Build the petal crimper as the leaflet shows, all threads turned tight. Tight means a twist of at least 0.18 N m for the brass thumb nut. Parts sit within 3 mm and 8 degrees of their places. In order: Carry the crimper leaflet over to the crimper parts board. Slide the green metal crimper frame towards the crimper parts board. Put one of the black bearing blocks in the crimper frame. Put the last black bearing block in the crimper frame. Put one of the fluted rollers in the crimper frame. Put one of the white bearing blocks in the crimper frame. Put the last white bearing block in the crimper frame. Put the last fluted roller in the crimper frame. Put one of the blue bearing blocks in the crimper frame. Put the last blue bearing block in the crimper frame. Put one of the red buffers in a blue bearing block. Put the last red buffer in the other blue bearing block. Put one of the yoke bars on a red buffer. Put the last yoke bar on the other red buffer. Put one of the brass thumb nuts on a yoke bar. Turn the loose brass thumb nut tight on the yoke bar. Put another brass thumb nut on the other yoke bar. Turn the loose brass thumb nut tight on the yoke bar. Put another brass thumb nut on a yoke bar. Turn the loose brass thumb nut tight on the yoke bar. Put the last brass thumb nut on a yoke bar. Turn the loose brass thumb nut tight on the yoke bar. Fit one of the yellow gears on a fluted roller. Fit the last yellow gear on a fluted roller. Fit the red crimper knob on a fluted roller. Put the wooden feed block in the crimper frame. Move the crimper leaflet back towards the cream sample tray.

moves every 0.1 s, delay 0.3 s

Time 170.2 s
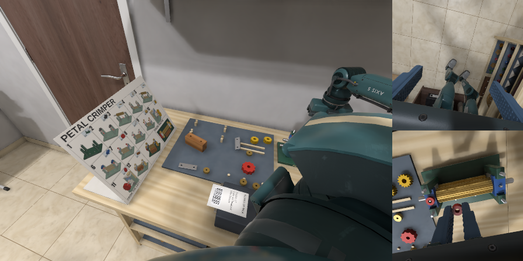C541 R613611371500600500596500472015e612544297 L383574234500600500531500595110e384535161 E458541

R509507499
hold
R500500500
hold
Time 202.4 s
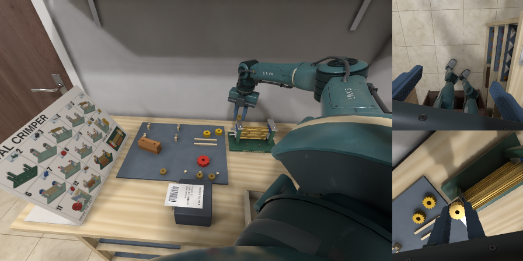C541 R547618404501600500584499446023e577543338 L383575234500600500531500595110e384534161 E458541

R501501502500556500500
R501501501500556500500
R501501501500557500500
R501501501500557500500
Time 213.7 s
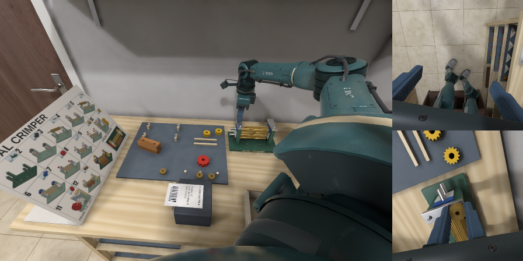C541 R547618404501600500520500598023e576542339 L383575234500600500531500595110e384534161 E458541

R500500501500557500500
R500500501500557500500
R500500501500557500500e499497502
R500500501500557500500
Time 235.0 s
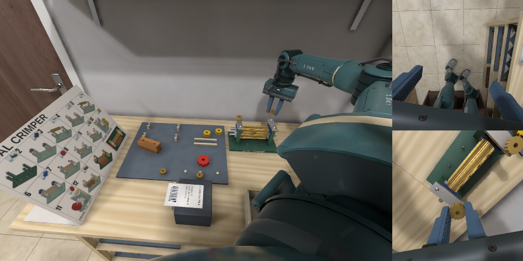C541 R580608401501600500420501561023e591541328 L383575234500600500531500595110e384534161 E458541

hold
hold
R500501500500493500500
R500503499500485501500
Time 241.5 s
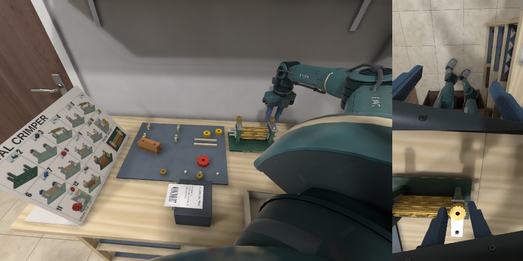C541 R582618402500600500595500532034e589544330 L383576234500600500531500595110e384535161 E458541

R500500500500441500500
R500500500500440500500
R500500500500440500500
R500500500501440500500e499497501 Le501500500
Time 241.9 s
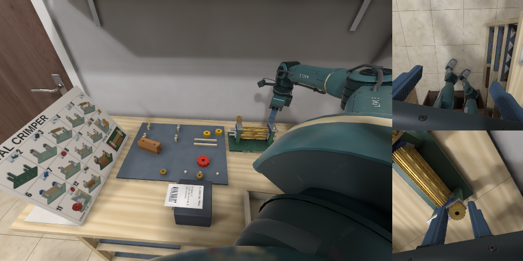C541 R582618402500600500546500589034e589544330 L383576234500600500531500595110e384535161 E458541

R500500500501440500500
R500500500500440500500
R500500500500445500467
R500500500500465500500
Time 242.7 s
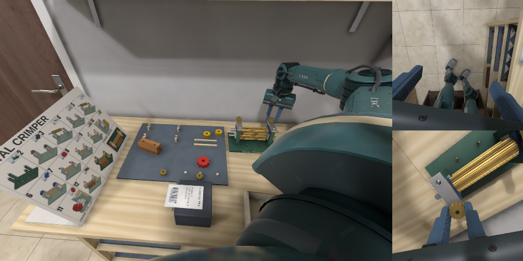C541 R582619402500600500408500539023e588545330 L383576234500600500531500595110e384535161 E458541

R499500500500545500500
R499500500500554500500
R499500500500556500500
R499500501500557500500
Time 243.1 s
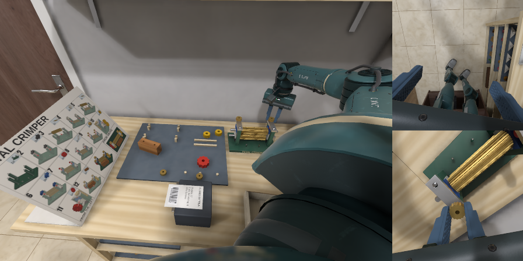C541 R582619402500600500420501559023e588545330 L383576234500600500531500595110e384535161 E458541

R499500501499557500500
R499500501499557500500
R499500501500557500500
R499500501500557500500
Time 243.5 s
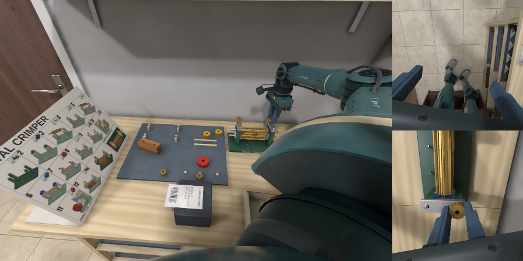C541 R582619402501600500479500598023e588545330 L383576234500600500531500595110e384535161 E458541

R499500502500557500500
R499500502500557500500
R499500502500557500500
R499500502500557500500
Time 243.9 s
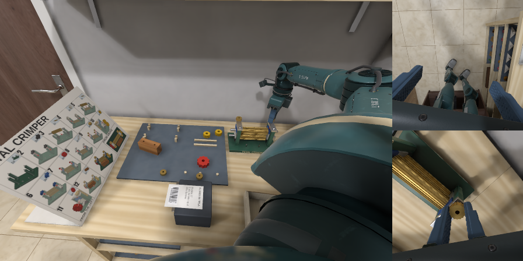C541 R582619402501600499568500573023e588545330 L383576234500600500531500595110e384535161 E458541

R499500502500557500500
R500500502500556500500
R500500502500556500500
R500500502500557500500
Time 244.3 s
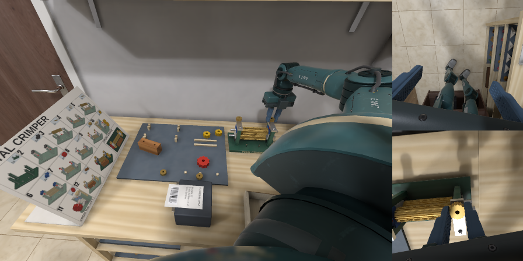C541 R582619402501600499600499498023e588545330 L383576234500600500531500595110e384535161 E458541

R500500502500557500500
R500500502500557500500e500499501
R500500502500557500500
R501500502500557500500
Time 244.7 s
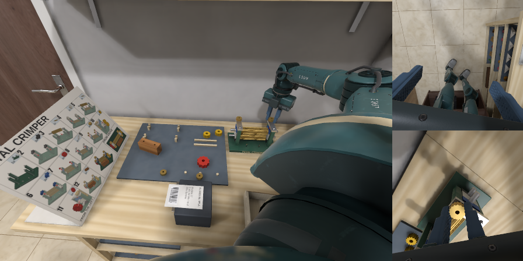C541 R581619402500600499573499431023e588545330 L383576234500600500531500595110e384535161 E458541

R501500502500557500500
R501500501499557500500
R501500501499557500500
R501500501499558500500
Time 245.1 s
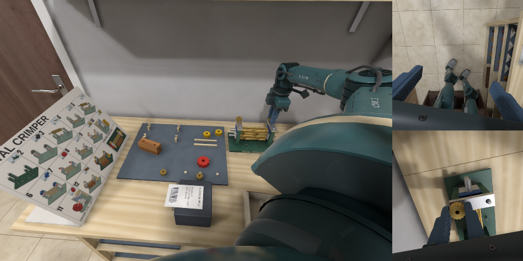C541 R581619402500600500487500401023e589545330 L383576234500600500531500595110e384535161 E458541

R500500501500553500500
R500500501500533500500
R500500500500512500500
hold
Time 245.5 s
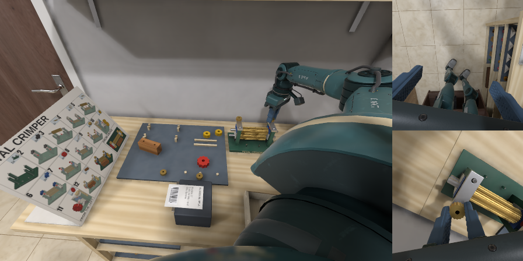C541 R581619402500600500423500436023e588545330 L383576234500600500531500595110e384535161 E458541

hold
R500500500500491500511
R500500500500479500500
R500500500500462500500
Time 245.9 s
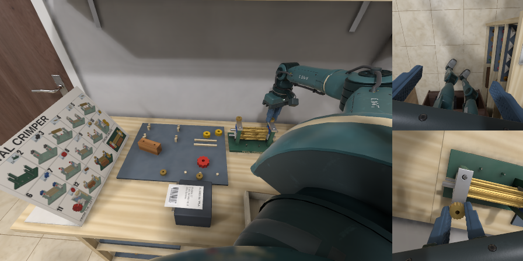C541 R582619402501600500408501461023e588545330 L383576234500600500531500595110e384535161 E458541

R500500500500448500500
R500500500500442500500
R500500500500440500500
R500500500500440500500
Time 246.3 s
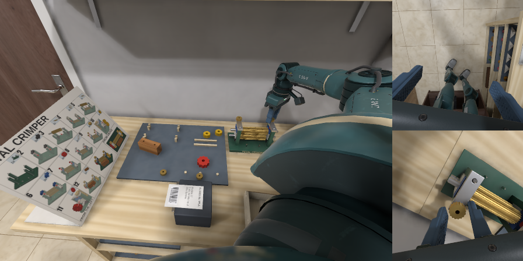C541 R581619402500600500431500427034e588545330 L383576234500600500531500595110e384535161 E458541

R500500500501440500500
R500500500501440500500
R500500500500441500500
R500500500500441500500
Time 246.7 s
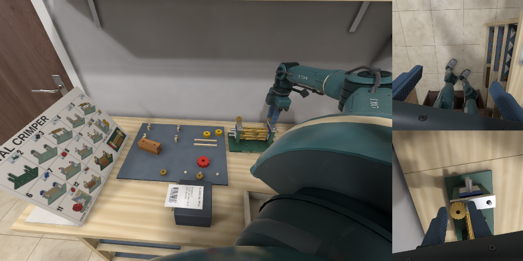C541 R581619402500600499513499401034e588545330 L383576234500600500531500595110e384535161 E458541

R500500500500440500500
R500500500501440500500
R500500500501441500500
R500500500500440500500
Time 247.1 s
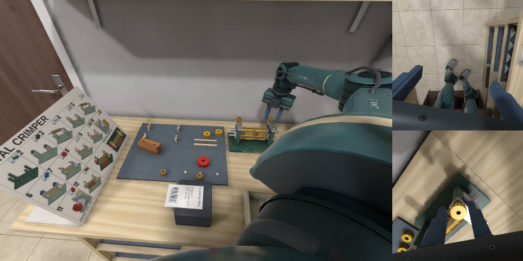C541 R581619402500600499578499438034e588546330 L383576234500600500531500595110e384535161 E458541

R500500500500440500500
R500500501500440500500
R500500500501441500500
R500500500501441500500
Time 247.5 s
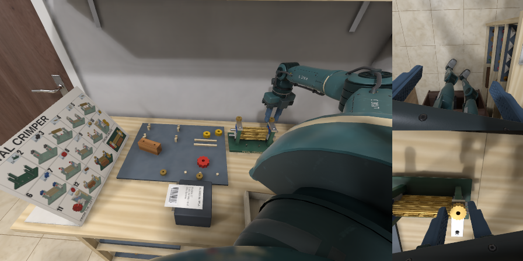C541 R581619402500600499595500533034e588546330 L383576234500600500531500595110e384535161 E458541

R501500500500440500500
R500500500500440500500
R500500500500441500500
R500500500500440500500
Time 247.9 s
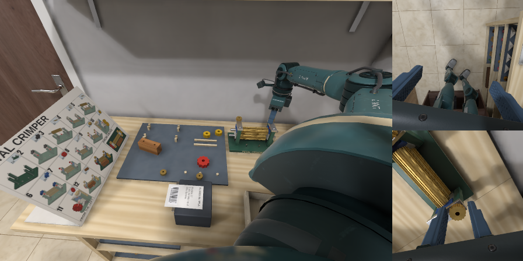C541 R581619402500600500545500589034e589546330 L383576234500600500531500595110e384535161 E458541

R500500500500440500500
R500500500500440500500
R500500500500445500467
R500500500500465500500
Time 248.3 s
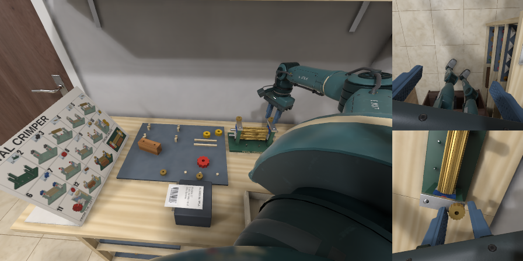C541 R581619402500600500459501591034e588546330 L383576234500600500531500595110e384535161 E458541

R500500500
hold
R499500500500504500500
R499500500500523500500
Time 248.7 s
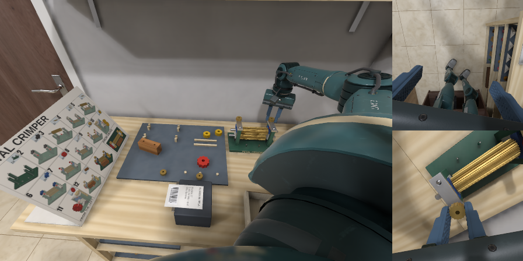C541 R582619402501600499408501538023e588546330 L383576234500600500531500595110e384535161 E458541

R499500500500545500500e501496500
R499500501500555500500
R499500501500557500500
R499500501500557500500
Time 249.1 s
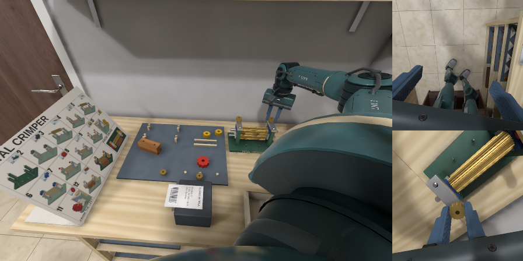C541 R582619402501600499414501550023e588546330 L383576234500600500531500595110e384535161 E458541

R499500501500557500500
R499500501500557500500
R499500501500557500500
R499500501500557500500
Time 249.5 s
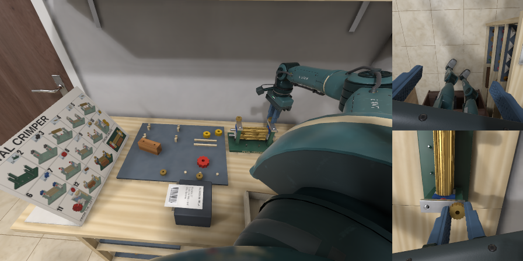C541 R582619402500600500489501599023e588545330 L383576234500600500531500595110e384535161 E458541

R499500501500557500500
R499500502500557500500
R499500502499557500500
R499500502500557501500
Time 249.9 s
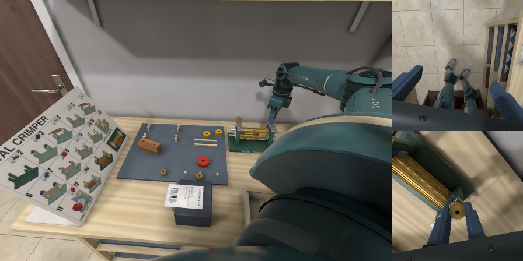C541 R582619402501600500567500574022e589545330 L383576234500600500531500595110e384535161 E458541

R499500502500557500500
R499500502500558500500
R499500502501557500500
R499500502500557500500
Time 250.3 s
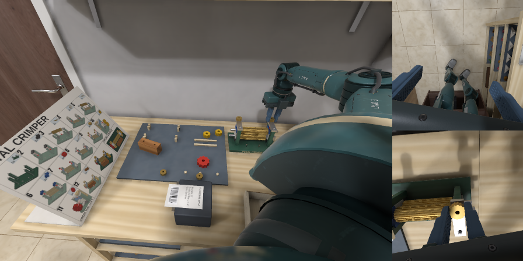C541 R582619402501600499600499510023e588546330 L383576234500600500531500595110e384535161 E458541

R500500502500557500500
R500500502500557500500
R500500502500557500500
R500500501500557500500
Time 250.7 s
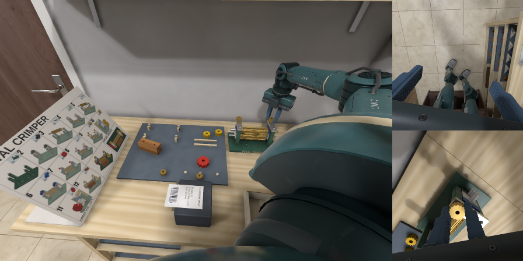C541 R581619402500600499565499424023e588546330 L383576234500600500531500595110e384535161 E458541

R500500501500557500500
R500500501500557500500
R500500501499557500500
R500500501499557500500
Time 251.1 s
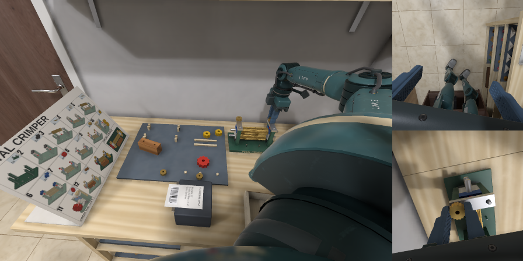C541 R581619402500600500497500400022e589546330 L383576234500600500531500595110e384535161 E458541

R500500501500554500500
R500500501500534500500e500498501
hold
R499500501500502500500
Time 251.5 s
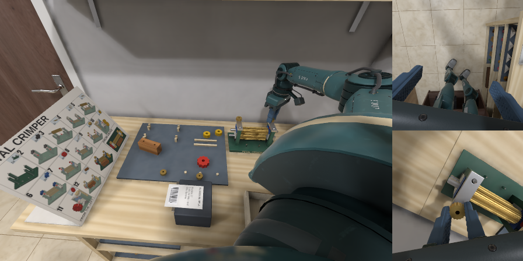C541 R582619402500600500417500444023e589546330 L383576234500600500531500595110e384535161 E458541

hold
hold
R500500500500490500511
R500500500500477500500
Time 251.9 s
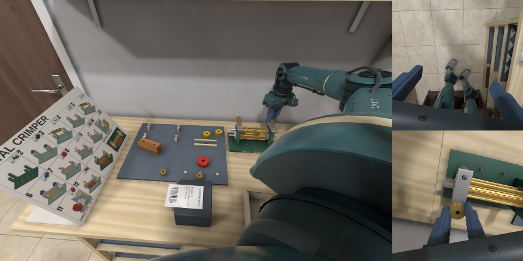C541 R582619402500600500408500462022e588545330 L383576234500600500531500595110e384535161 E458541

R500500501500461500500
R500500500500448500500
R500500500500442500500
R500500500500441500500
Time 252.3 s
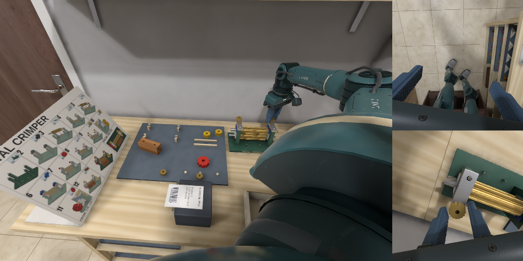C541 R581619402500600500419500442034e589545330 L383576234500600500531500595110e384535161 E458541

R500501500501440500500
R500500500501440500500
R500500500500440500500
R500500500500440500500
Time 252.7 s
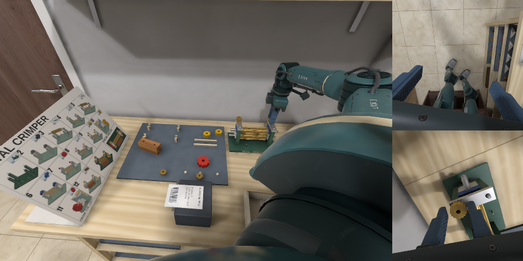C541 R581619403500600499479499402033e588546330 L383576234500600500531500595110e384535161 E458541

R500500500501440500500
R501500500501441500500
R500500499501441500500
R500500500500440500500
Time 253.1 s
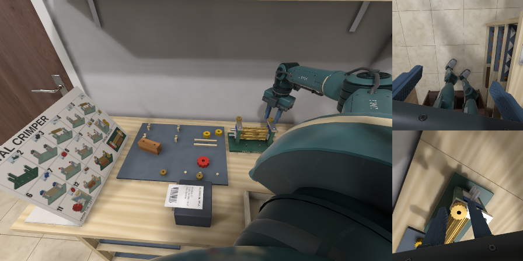C541 R581619403500600499563499422033e588546330 L383576234500600500531500595110e384535161 E458541

R500500500500440500500
R500500500501440500500
R500500500501440500500e501496501
R500500500500441500500
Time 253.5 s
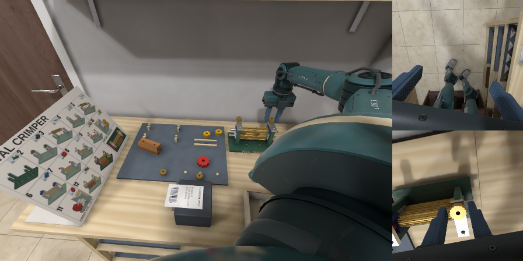C541 R581619402500600499599500511033e588546330 L383576234500600500531500595110e384535161 E458541

R499500501500440500500
R500501500500440500500
R500500500501440500500
R500499500501440500500
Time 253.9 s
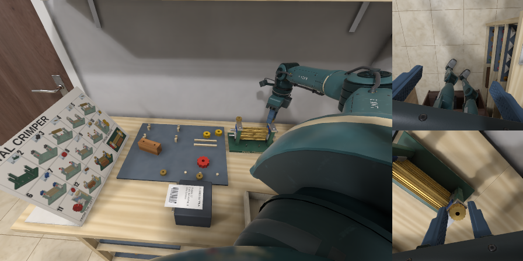C541 R581619403500600499555500584033e588546330 L383577234500600500531500595110e384535161 E458541

R501499500500440500500
R500500499500441500500
R500501500500441500500
R500500500500445500467
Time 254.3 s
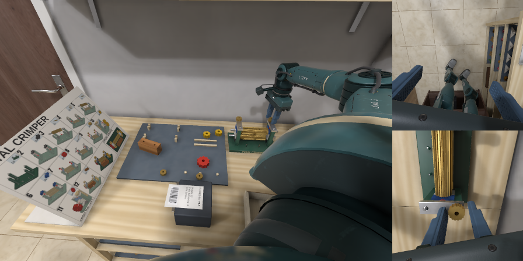C541 R581619403500600500469500595033e588546330 L383577234500600500531500595110e384535161 E458541

R500500500500464500500
R500500500
hold
R499500501500504500500
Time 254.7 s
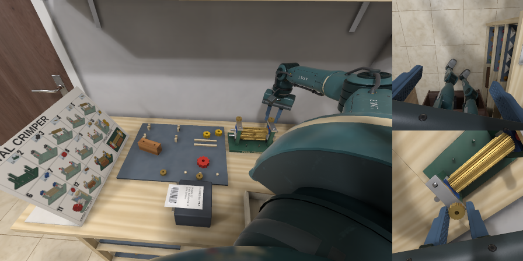C541 R582619402500600499410501543025e588546330 L383577234500600500531500595110e384535161 E458541

R499500500500524500500
R499500500500545500500
R499500501500555500500
R499500501500556500500
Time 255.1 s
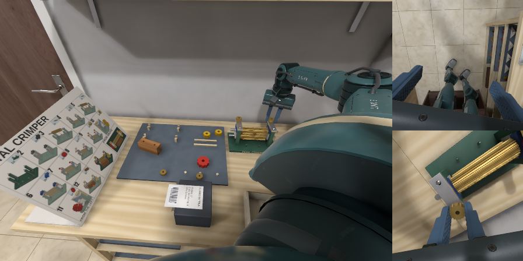C541 R582619402500600499408501540023e588546330 L383576234500600500531500595110e384535161 E458541

R499500501500557500500
R499500501500557500500
R499500501500557500500
R499500501499557500500
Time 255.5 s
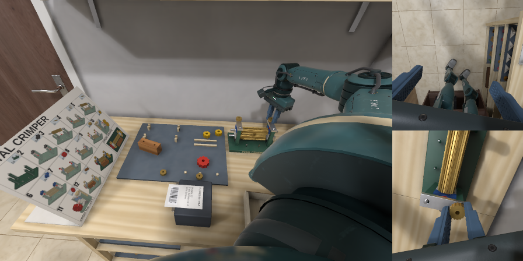C541 R582619402500600500469500595022e588546330 L383576234500600500531500595110e384535161 E458541

R499500501499557500500
R499500501500557500500
R499500501500557500500
R499500501500557500500
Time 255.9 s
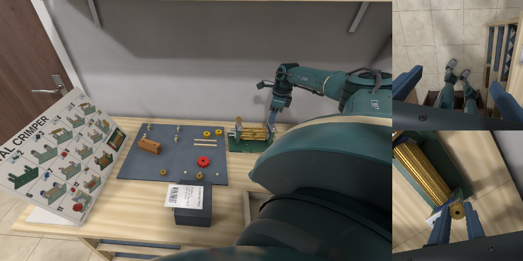C541 R582619402501600499550500586023e588546330 L383576234500600500531500595110e384535161 E458541

R499500501500557500500
R499500501500557500500
R499500501500557500500
R499500501500557500500
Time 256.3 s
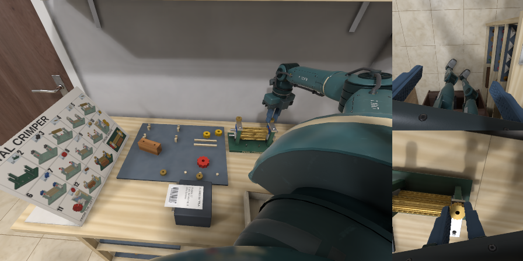C541 R582619402501600499598499520022e588546330 L383576234500600500531500595110e384535161 E458541

R499500501500557500500e500497502
R499500501500557500500
R499500501500557500500
R500500501500557500500
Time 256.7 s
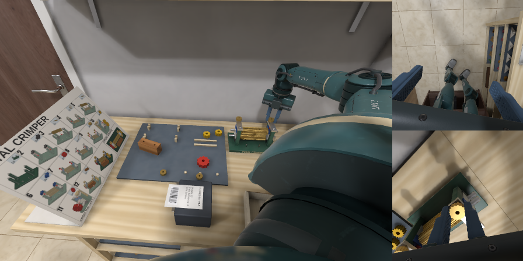C541 R581619402501600500580499440022e589546330 L383576234500600500531500595110e384535161 E458541

R500500501500557501500
R500500501500557501500
R499500501500557500500
R499500501499557500500
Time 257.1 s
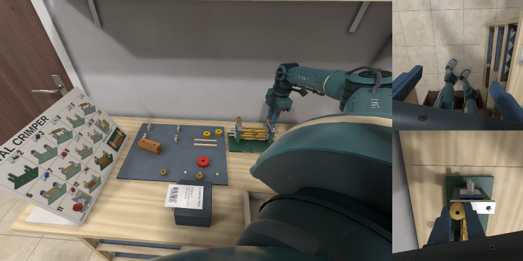C541 R581619402501600500519500402022e588545330 L383576234500600500531500595110e384535161 E458541

R499500501499557501500
R500500501500554501500
R499500501500534501500
hold
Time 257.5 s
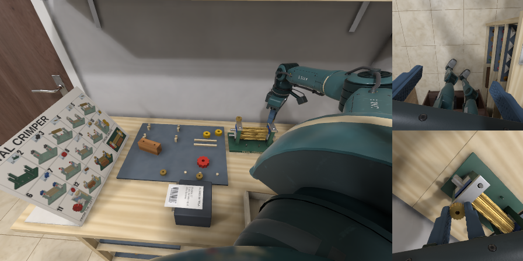C541 R581619402501600500431500428023e588546330 L383576234500600500531500595110e384535161 E458541

R499500501500502501500
hold
hold
R499500501500490501511
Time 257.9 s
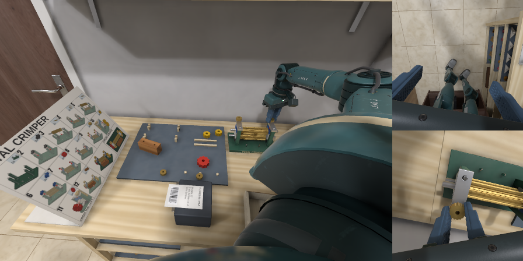C541 R582619402501600500408501461022e588546330 L383576234500600500531500595110e384535161 E458541

R499500501500478501500
R500500500500463500500
R501500499500451500500
R501500500500445500500
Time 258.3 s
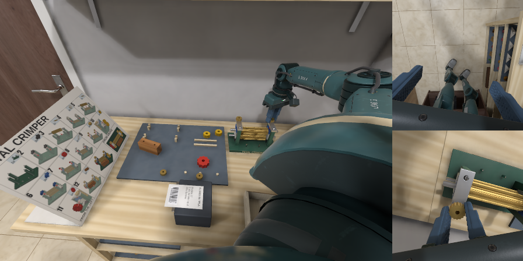C541 R581619402501600500410500457024e588546330 L383576234500600500531500595110e384535161 E458541

R500500500500444500500
R499500500501445500500
R500500500501445500500
R501500500500445500500
